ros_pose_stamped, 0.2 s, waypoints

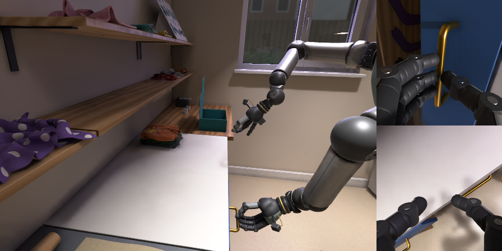R 605 -216 906, 67 1 -74, -41 -82 -39, 30, tips 0 -25 145, 23 103 129, 0 23 147, -23 103 129. L 573 130 677, 86 2 -51, 51 1 86, 1, tips 0 11 144, 23 -9 146, 0 -7 146, -23 -8 146. Base. Camera 650 831 1268, 18 -93 -32, -98 -19 2
right_pose: {position: {x: 0.6048, y: -0.2159, z: 0.9062}, orientation: {x: -0.892, y: 0.274, z: -0.343, w: 0.112}}
right_gripper: {position: 0.0296}
right_thumb: {thumb_x: 0.0000, thumb_y: -0.0246, thumb_z: 0.1447}
right_index: {index_x: 0.0230, index_y: 0.1026, index_z: 0.1291}
right_middle: {middle_x: 0.0000, middle_y: 0.0227, middle_z: 0.1469}
right_ring: {ring_x: -0.0230, ring_y: 0.1027, ring_z: 0.1288}
left_pose: {position: {x: 0.5733, y: 0.1300, z: 0.6774}, orientation: {x: 0.609, y: 0.619, z: 0.355, w: 0.346}}
left_gripper: {position: 0.0006}
left_thumb: {thumb_x: 0.0000, thumb_y: 0.0109, thumb_z: 0.1437}
left_index: {index_x: 0.0230, index_y: -0.0093, index_z: 0.1457}
left_middle: {middle_x: 0.0000, middle_y: -0.0074, middle_z: 0.1459}
left_ring: {ring_x: -0.0230, ring_y: -0.0078, ring_z: 0.1461}
base: {forward: 0.0000, left: 0.0000, turn_left: 0.000}

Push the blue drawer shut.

right_pose: {position: {x: 0.6053, y: -0.2159, z: 0.9060}, orientation: {x: -0.892, y: 0.274, z: -0.342, w: 0.112}}
right_gripper: {position: 0.0297}
right_thumb: {thumb_x: 0.0000, thumb_y: -0.0250, thumb_z: 0.1447}
right_index: {index_x: 0.0230, index_y: 0.1026, index_z: 0.1292}
right_middle: {middle_x: 0.0000, middle_y: 0.0226, middle_z: 0.1470}
right_ring: {ring_x: -0.0230, ring_y: 0.1028, ring_z: 0.1287}
left_pose: {position: {x: 0.5784, y: 0.1293, z: 0.6778}, orientation: {x: 0.607, y: 0.619, z: 0.356, w: 0.349}}
left_gripper: {position: 0.0000}
left_thumb: {thumb_x: 0.0000, thumb_y: 0.0091, thumb_z: 0.1437}
left_index: {index_x: 0.0230, index_y: -0.0082, index_z: 0.1456}
left_middle: {middle_x: 0.0000, middle_y: -0.0046, middle_z: 0.1455}
left_ring: {ring_x: -0.0230, ring_y: -0.0063, ring_z: 0.1458}
base: {forward: -0.0002, left: 0.0000, turn_left: 0.000}
